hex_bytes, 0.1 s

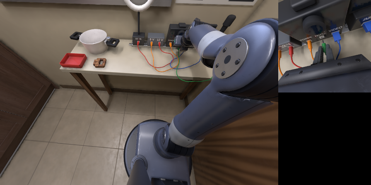R 251 377 562, 6 74 67, 100 1 -10, 11. Base. Camera 1228, 0 86 51, 100 0 0

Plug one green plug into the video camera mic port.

8267FB8127FE7E37FDFFF800800800
